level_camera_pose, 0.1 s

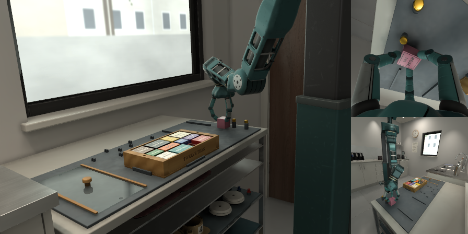R 196 323 1337, 0 100 0, -70 0 -72, 43, tips 0 -30 152, 26 15 152, -26 15 152. Base. Camera 381, -1 22 97, 100 6 0
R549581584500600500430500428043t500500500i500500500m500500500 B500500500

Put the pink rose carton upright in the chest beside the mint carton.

R549574583500600500432500427028t500509497i487493495m513492495
